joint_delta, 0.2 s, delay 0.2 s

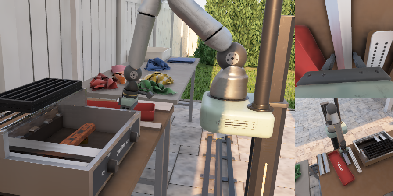R joints -1 42 3 126 -19 7 23, 455 25 -12, 9 0 -100, 1 100 0, 58. Torso joints 574. Camera 111 1259 441, 20 -95 -26, -98 -21 3

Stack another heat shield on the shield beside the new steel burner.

R532421539514513568485500
